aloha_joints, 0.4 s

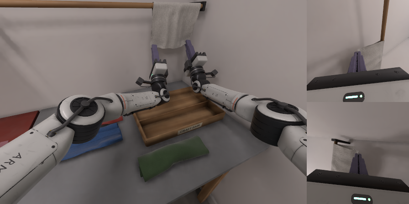R joints 81 12 -99 29 -76 -46 86, 853 -181 277, 83 14 54, 51 21 -84, 2. L joints 86 -12 -120 35 -24 -71 30, 782 -4 269, 84 10 53, -51 -21 84, 2. Torso joints 209. Base. Camera 157 0 413, 80 0 -60, 0 -100 0
[1.503, -0.216, -2.093, 0.609, -0.412, -1.238, 0.529, 0.02, 1.416, 0.208, -1.725, 0.511, -1.319, -0.801, 1.502, 0.02, 0.209, 0.000, 0.000, 0.000]

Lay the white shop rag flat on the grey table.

[1.525, -0.196, -2.075, 0.664, -0.392, -1.249, 0.504, 0.02, 1.422, 0.243, -1.700, 0.589, -1.280, -0.784, 1.425, 0.02, 0.209, 0.000, 0.000, 0.000]
